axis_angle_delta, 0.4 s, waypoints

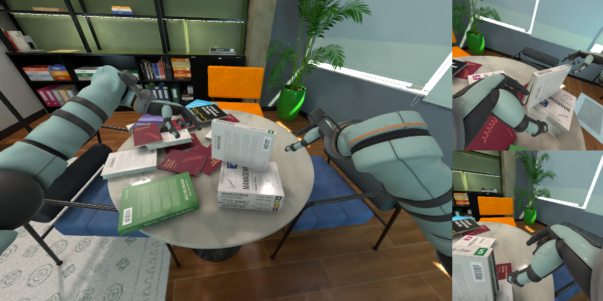R 623 -212 935, 53 43 -73, 73 -67 14, 41, tips 13 3 104, 13 76 106, 5 37 63. L 675 65 936, -62 -56 -55, -73 68 13, 41, tips 13 -3 104, 13 -75 106, 5 -37 62. Base. Head -4 15. Camera 300 -7 1159, 78 -7 -62, -7 -100 3

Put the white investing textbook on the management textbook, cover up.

right position: 2.0 0.8 0.2; rotation: -0.02 -0.10 -0.99 0.6; gripper: 4.1; thumb: 0.1 0.0 0.0; middle: 0.0 0.0 0.0
left position: 1.3 -2.1 0.1; rotation: 0.93 0.01 -0.36 0.5; gripper: 4.1; thumb: 0.1 0.0 0.0; index: 0.1 0.0 0.0; middle: 0.0 0.0 0.0
base: 0.0 0.0 0.0
head: 0.1 0.1
